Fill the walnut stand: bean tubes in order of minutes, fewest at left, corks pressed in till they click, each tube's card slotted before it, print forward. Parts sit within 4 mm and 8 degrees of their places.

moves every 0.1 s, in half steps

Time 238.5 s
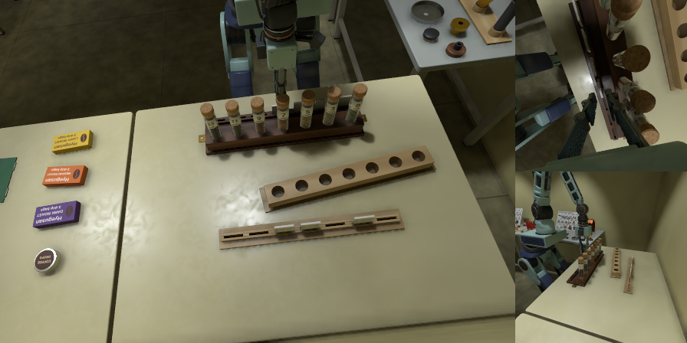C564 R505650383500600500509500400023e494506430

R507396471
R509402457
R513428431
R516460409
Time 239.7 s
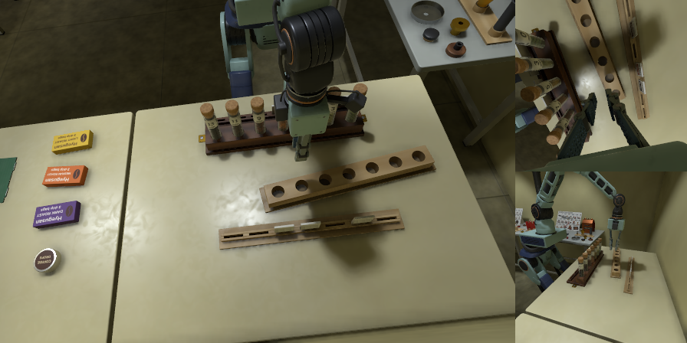C564 R514640329500600502509502400023e493525400

R516552400
R516550402
R516550407
R516550415
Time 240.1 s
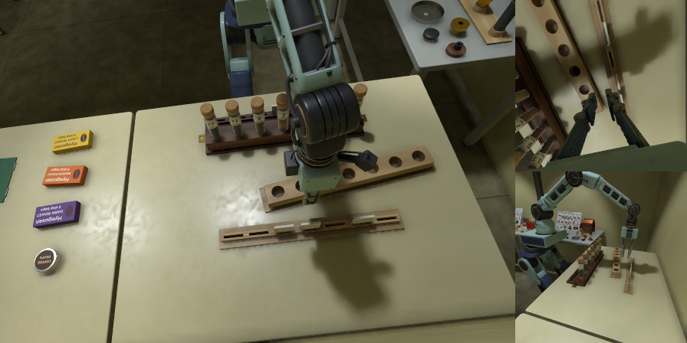C564 R517651308500600502509502400023e497544384

R513548439
R507542464
R503528482
R500516494
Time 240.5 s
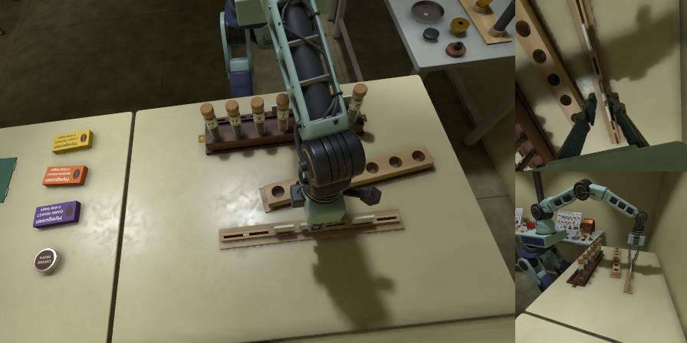C564 R519660299500600501509501400023e500557378

hold
hold
hold
R501510498
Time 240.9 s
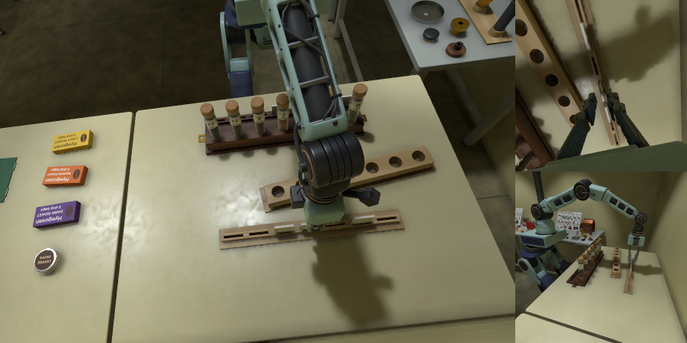C564 R519661299500600500509500400023e500557378

R501522498
R501536498
R500540500
R500534500
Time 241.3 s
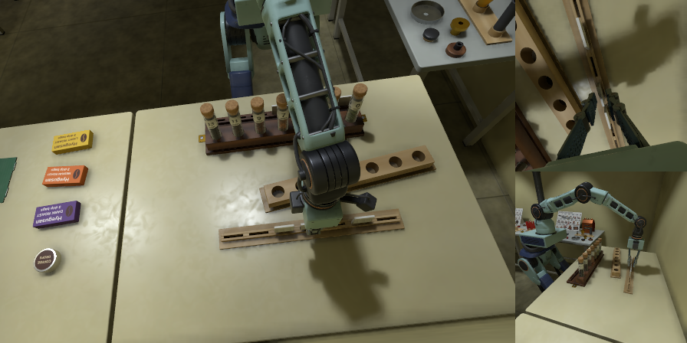C564 R519668298500600500509500400023e500561376

R502520501
R502508501
hold
hold
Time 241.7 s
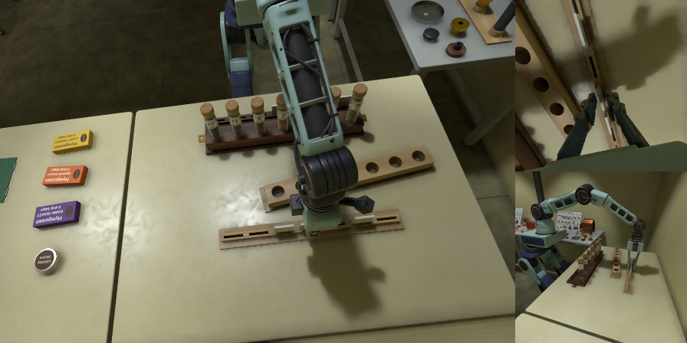C564 R519670298500600500509500400023e501562376

R500500500498500499477
hold
R500500500500500500500
R500500500
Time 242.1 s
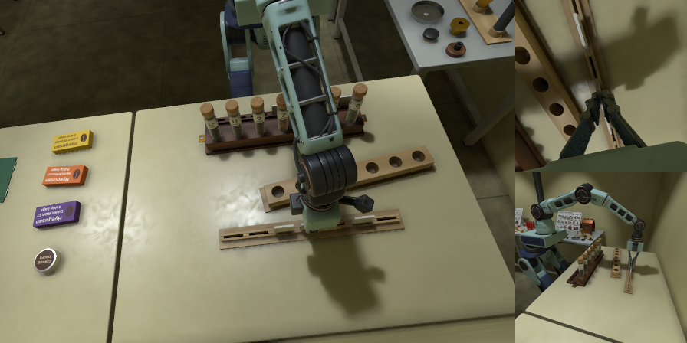C564 R519670298500600500509500400004e500562376

R500500500
hold
hold
hold
R500486500
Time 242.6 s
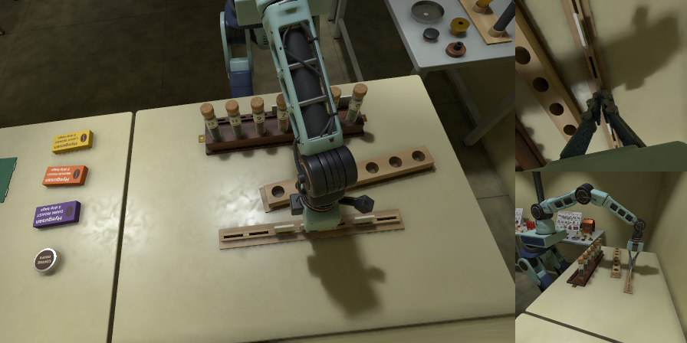C564 R519670298500600500509500400004e500562376

R500468500
R498440506
R495422517
R484420543
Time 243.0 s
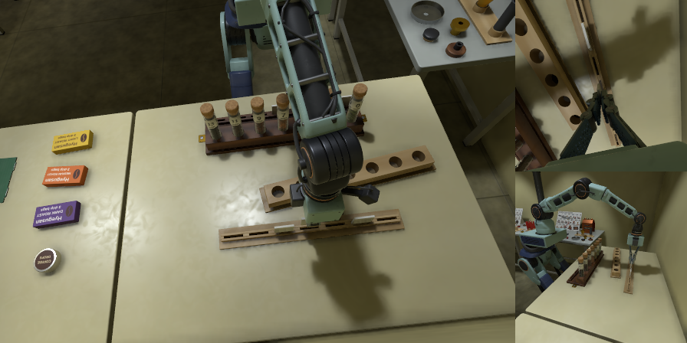C564 R519658300500600499509499400004e499553379

R474432569
R468444584
R466452590
R467456594
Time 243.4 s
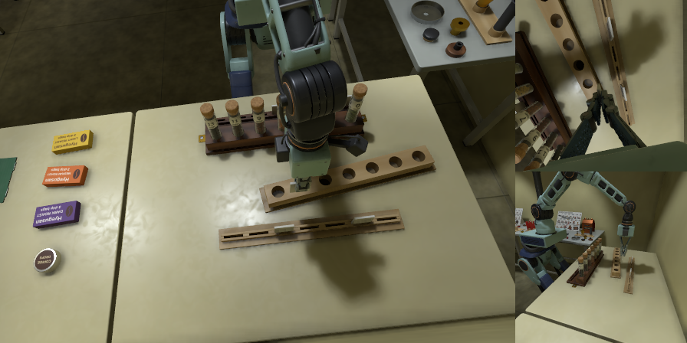C564 R512645317500600498509498400004e494533393

R466454596
R466454596
R467454594
R469454593
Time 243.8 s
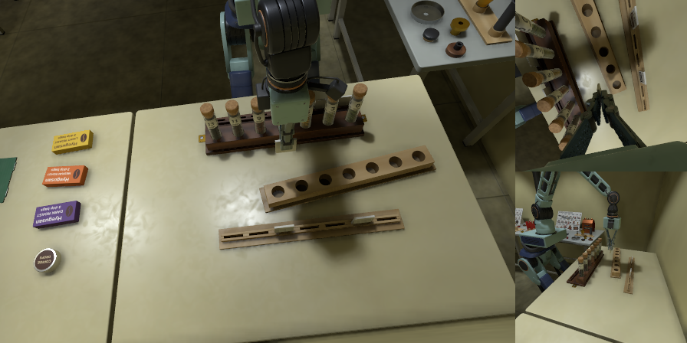C564 R506637335500600498509498400004e490517411

R467454594
R466460596
R466466596
R465480598
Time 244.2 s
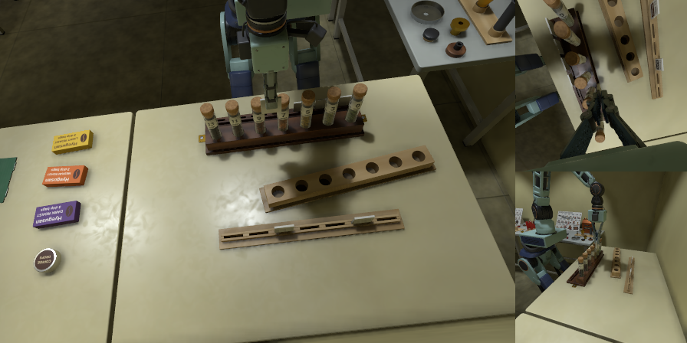C564 R498626358500600499509499400004e492506432

R466500596
R470536585
R475568566
R481592547
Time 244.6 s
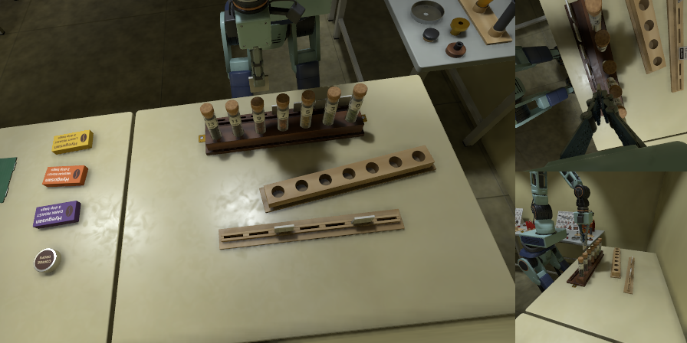C564 R492631375500600499509499400004e494503441

R487602534
R491600522
R494594513
R496574505
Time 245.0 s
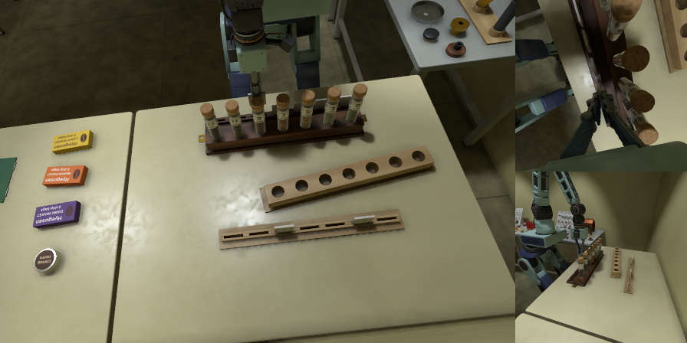C564 R489655382501600500510500400004e487509426

R499556504
R499532502
R500514500
hold
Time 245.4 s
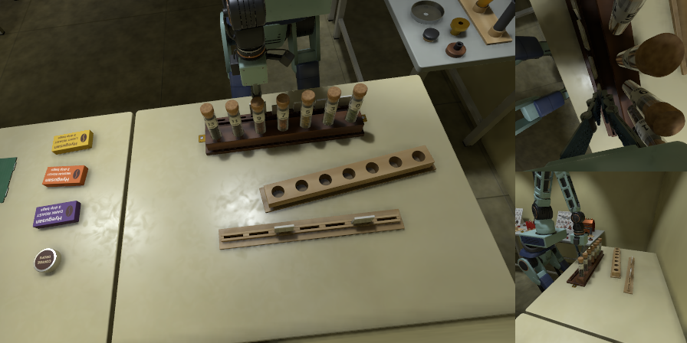C564 R489663382500600500509500400004e486513419

hold
hold
R500500500
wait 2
R500504500
R500506500
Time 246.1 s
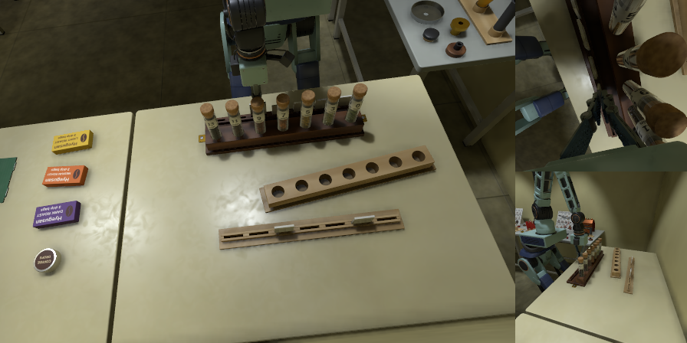C564 R489663383500600500510500400004e486513418

R500506500
R500506500
R500508500
R498508499
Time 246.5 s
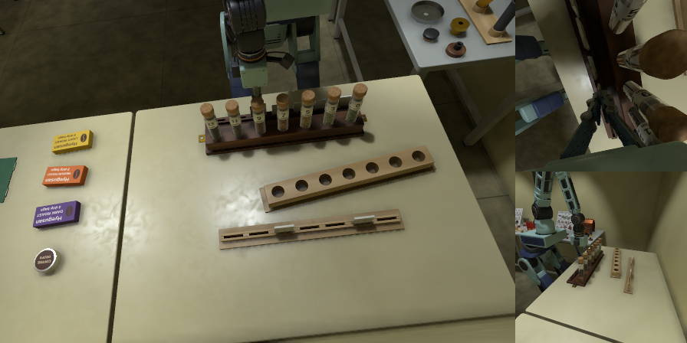C564 R489665382500600500510500400004e486514417

R498506499
R500506500
hold
hold
R500498500
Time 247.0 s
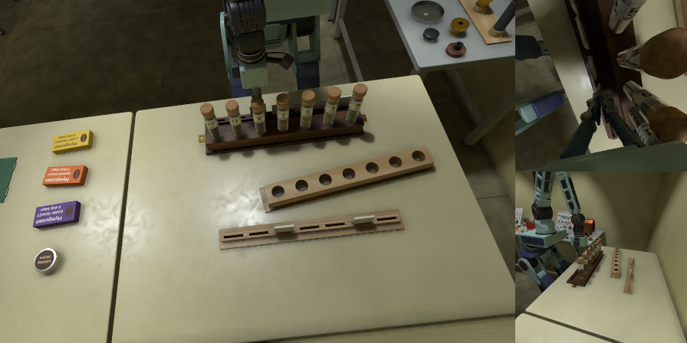C564 R489665382500600500510500400004e486514416

R499492502
R499490502
hold
hold
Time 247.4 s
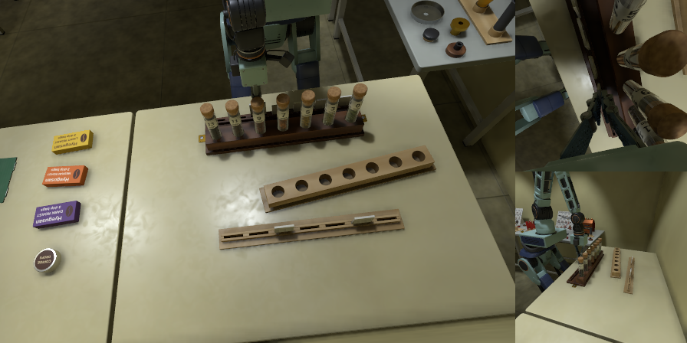C564 R489664383500600500510500400004e486513418

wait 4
R500502500
R503504499
R503506499
R500506500
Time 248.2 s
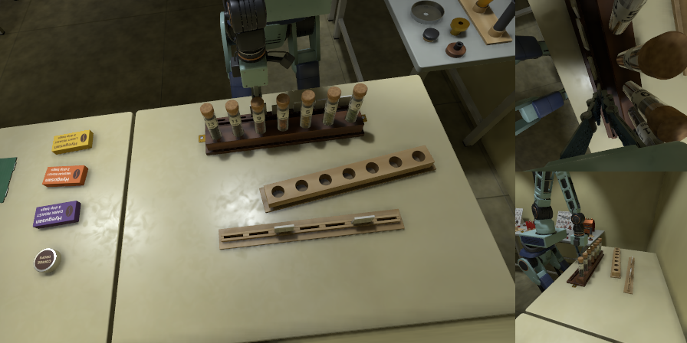C564 R489665382500600500510500400004e486514417

R497506501
R500508500
R500508500
R500508500
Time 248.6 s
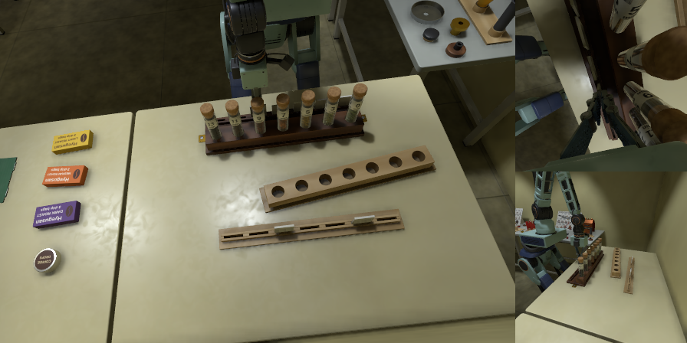C564 R489666383500600500509500400004e486514416

hold
hold
hold
R500504500
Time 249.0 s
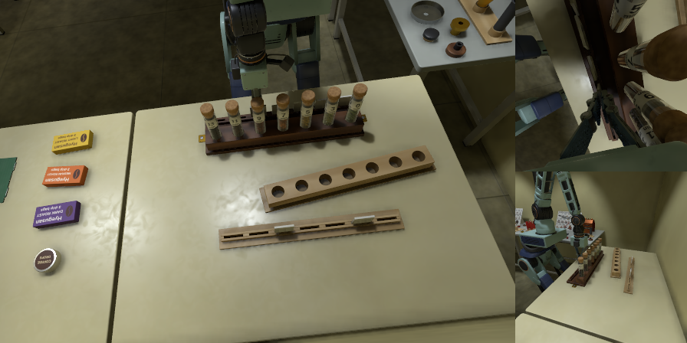C564 R489667383500600500510500400004e486515415

R500510500
R500510500
R500506500500500500513
hold
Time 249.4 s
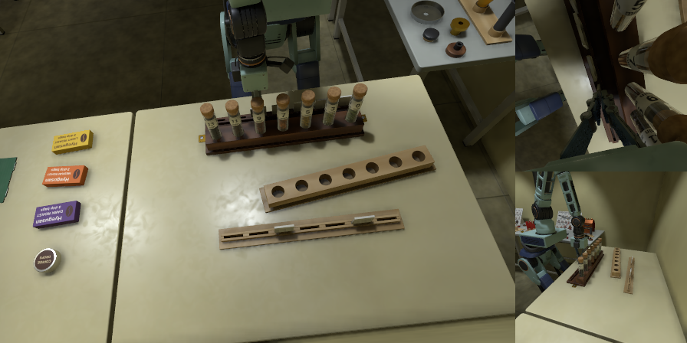C564 R489668383500600500510500400004e486516414

hold
hold
hold
hold
R500486500
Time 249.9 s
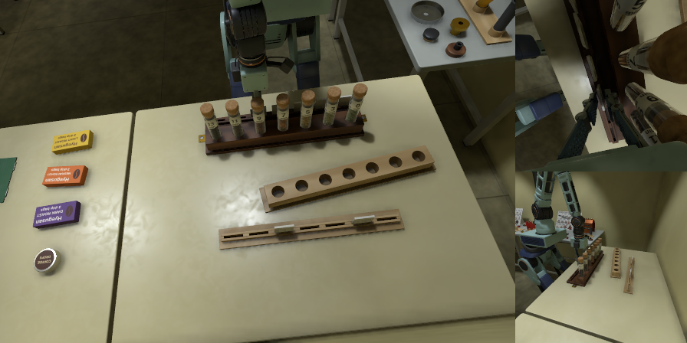C564 R489668383500600500510500400019e486516413

R500468500500500500504
R502438501
R503414497
R506398494
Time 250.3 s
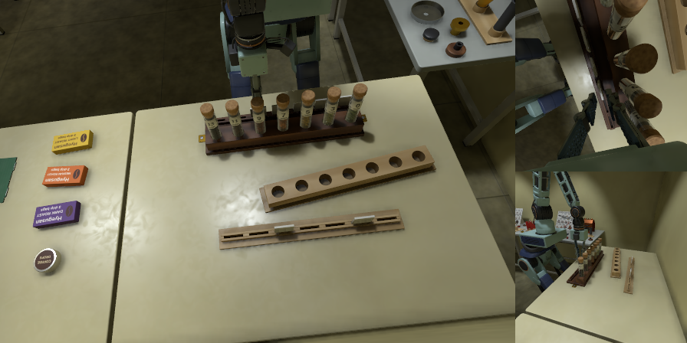C564 R489656382500600499510499400023e487509426

R510396486
R520396475
R530404463
R542430444
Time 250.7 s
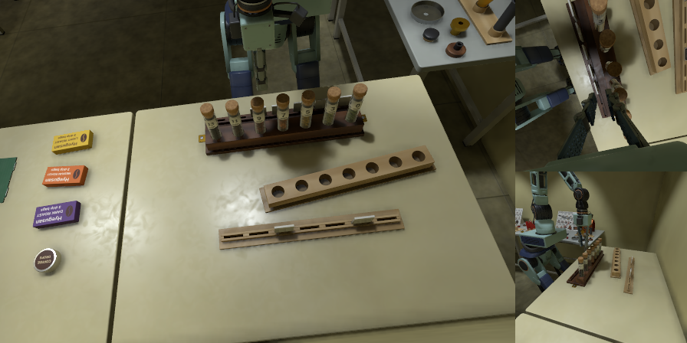C564 R494631376499600499509499400023e494503442

R557456425
R565484413
R566504409
R565516413
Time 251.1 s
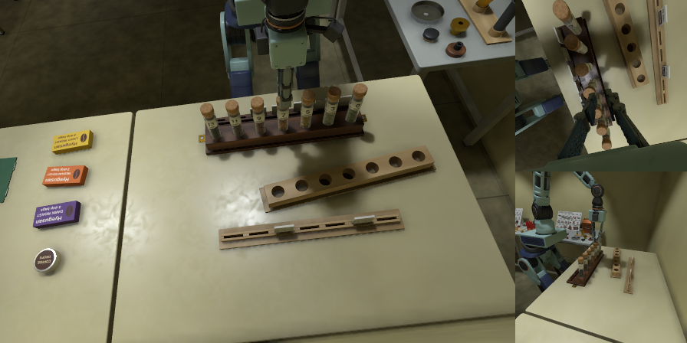C564 R508629357500600500509500400023e493507430

R565524413
R563532417
R561538416
R561540416
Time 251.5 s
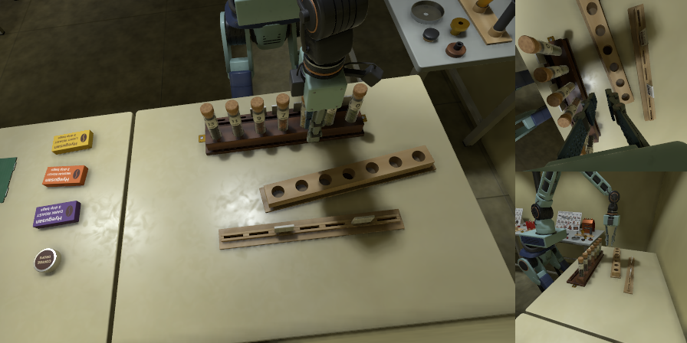C564 R522636339500600501509501400023e495517410

R561542418
R561544418
R561544418
R561544416
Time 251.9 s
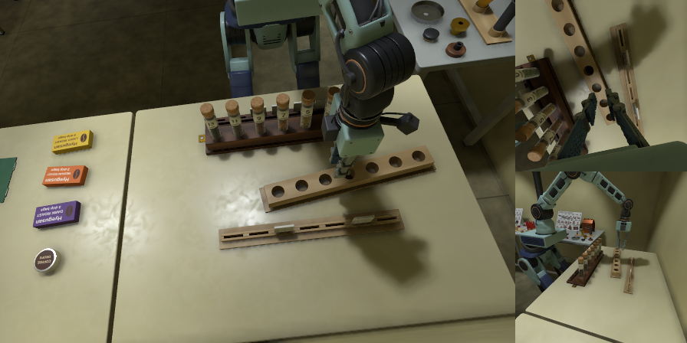C564 R535646321500600501509501400023e502532393

R561544416
R558544420
R554544427
R540544445
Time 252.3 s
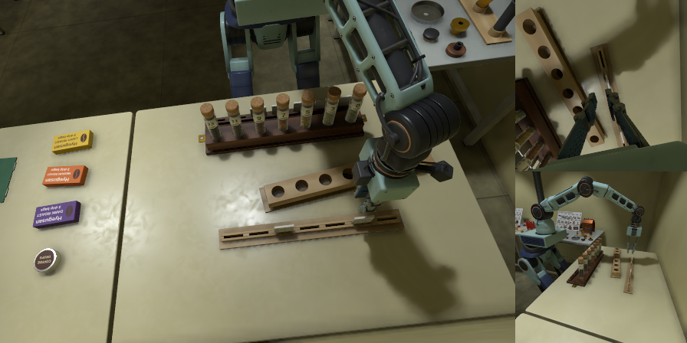C564 R548655305500600501509501400023e512552380

R526542464
R512530483
R504516493
hold
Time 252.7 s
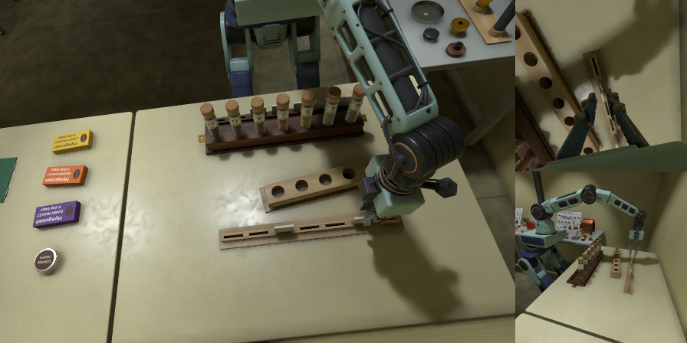C564 R550661301500600500509500400023e516562377

hold
hold
R499510497
R499522497
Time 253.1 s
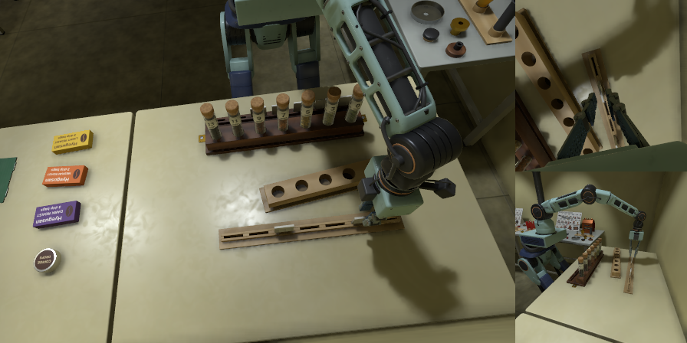C564 R550662301500600500509500400023e516562377

R499534497
R501538498
R500532500
R500518500
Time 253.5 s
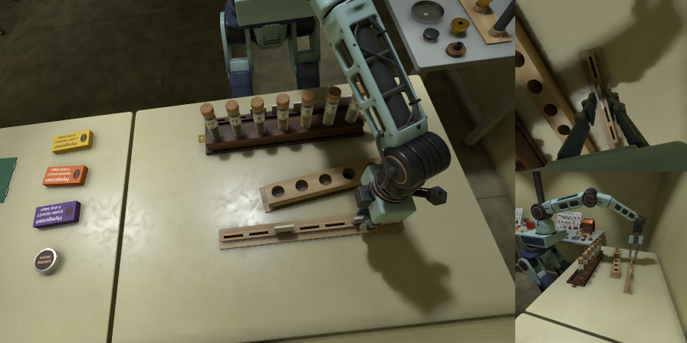C564 R550669301500600500509500400023e517566376

hold
R500502500
R500500500500500500477
hold
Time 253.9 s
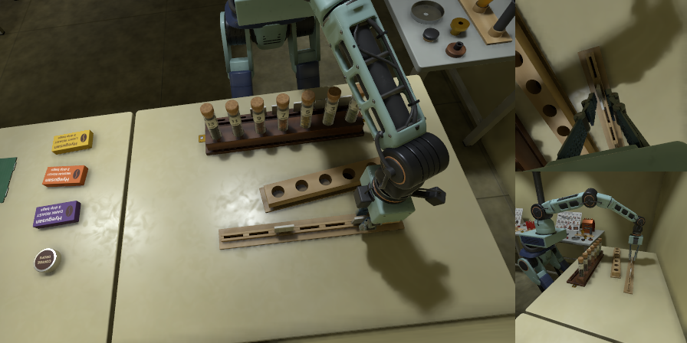C564 R550670301500600500509500400023e517567376

hold
hold
hold
hold
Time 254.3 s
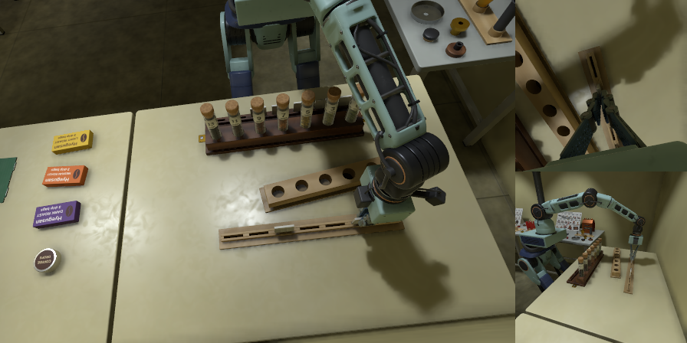C564 R550670301500600500509500400004e517567376

hold
hold
R500486500
R497470503
R484448518
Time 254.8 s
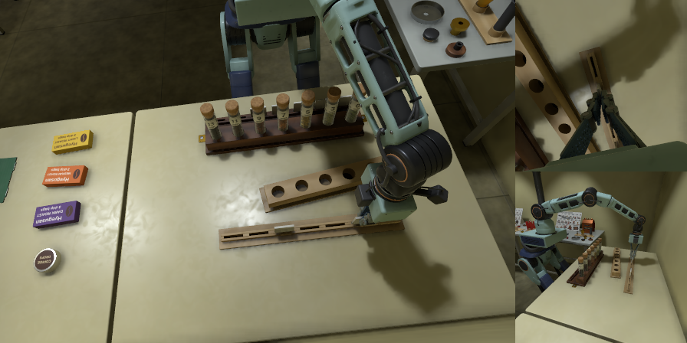C564 R549667301500600500509500400004e516564376

R466436536
R447436555
R435448568
R429456574
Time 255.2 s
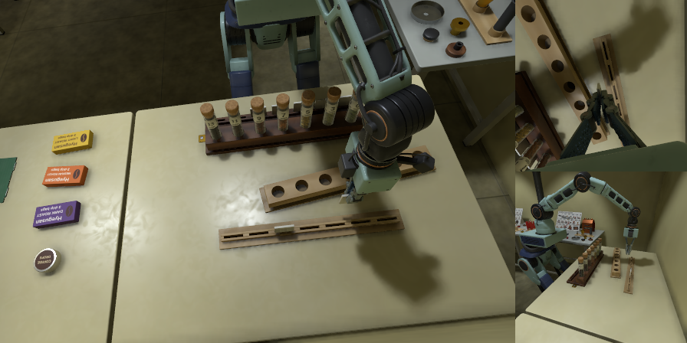C564 R541655310500600499509499400004e507544384

R429456574
R431458573
R431458573
R431458573
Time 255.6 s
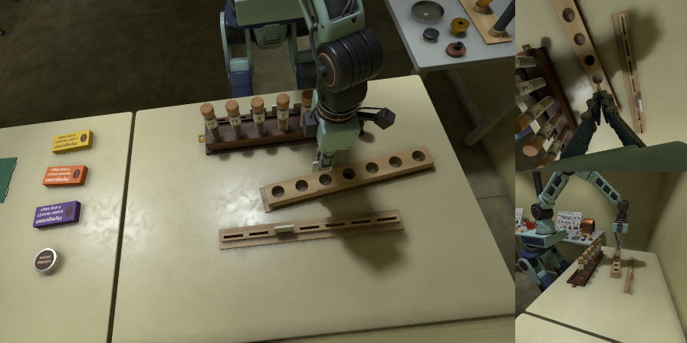C564 R524645328500600499509499400004e497527398

R429456574
R429456574
R429456574
R431458573
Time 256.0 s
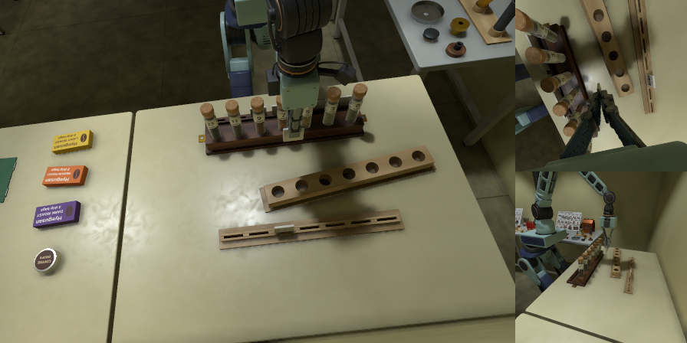C564 R511636342500600499509499400004e491514415

R431460573
R429464574
R426470576
R426484576
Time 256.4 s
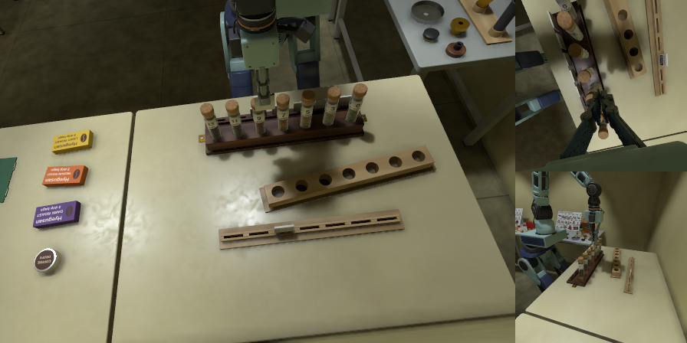C564 R493627361500600499509499400004e490506433

R429502574
R435530568
R442558558
R458582539
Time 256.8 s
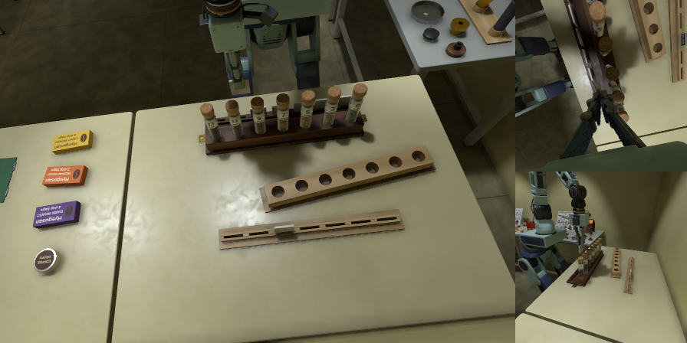C564 R480631375500600499509499400004e489504440

R473598527
R481602519
R488594513
R494576506
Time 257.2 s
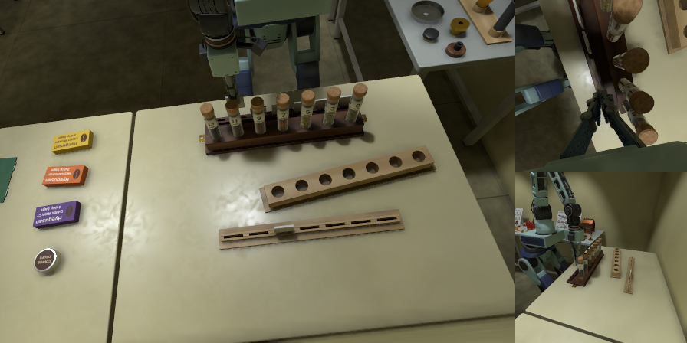C564 R474655381501600500510500400004e480510427

R497556503
R497532501
R498514499
hold
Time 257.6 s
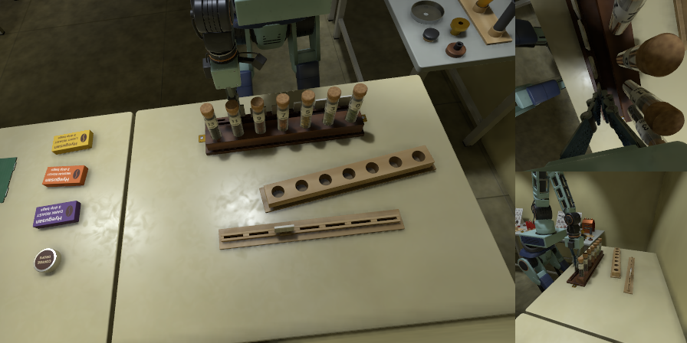C564 R474663381500600500510500400004e477514420

hold
hold
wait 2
R500504500
R500506500
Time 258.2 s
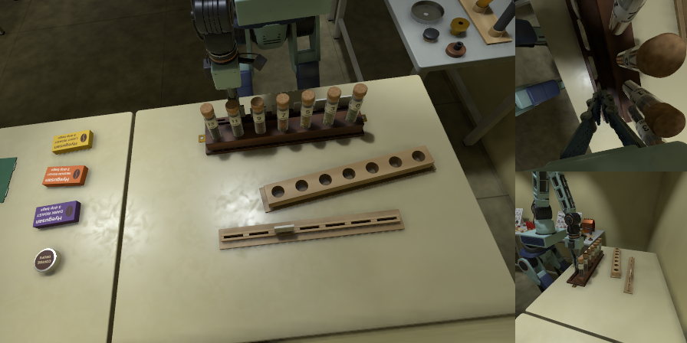C564 R474664381500600500510500400004e477514420

R498508499
R498506499
R500506500
R500508500
